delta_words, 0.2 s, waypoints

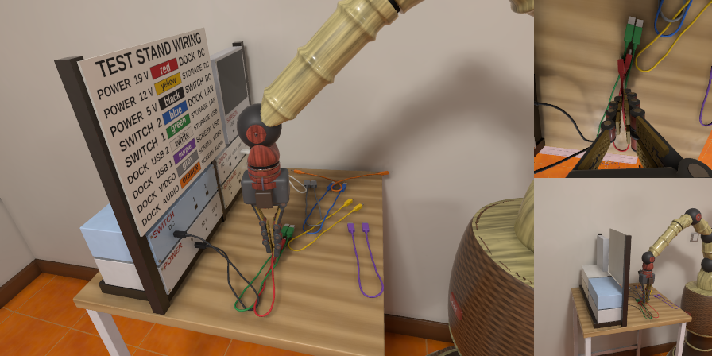R -38 488 580, -1 100 -1, 99 1 -10, 3. Base. Camera 549, -5 48 88, 99 10 0

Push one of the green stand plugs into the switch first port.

R right 1 up 4 near 1 cw 1 close 3 B500500500
